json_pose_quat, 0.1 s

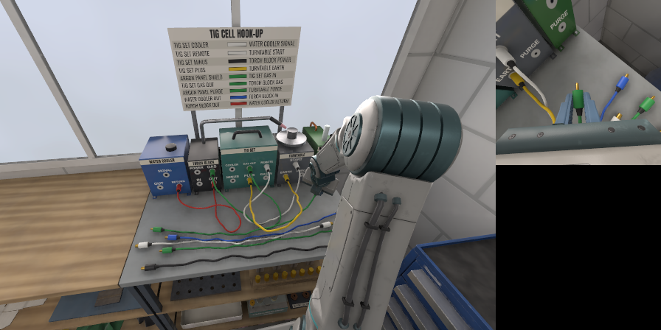R 527 -236 99, 39 -27 -88, -69 -72 -8, 17. Base. Head -11 37. Camera 9 134 654, 79 -15 -60, -18 -98 0
{"arm": {"position": [0.527, -0.236, 0.099], "rotation": [0.054, 0.898, -0.368, 0.237], "gripper": 0.017}, "base": [0.000, 0.000, 0.000], "head": [-0.185, 0.641]}

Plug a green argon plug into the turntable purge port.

{"arm": {"position": [0.550, -0.244, 0.107], "rotation": [0.005, 0.929, -0.273, 0.249], "gripper": 0.000}}
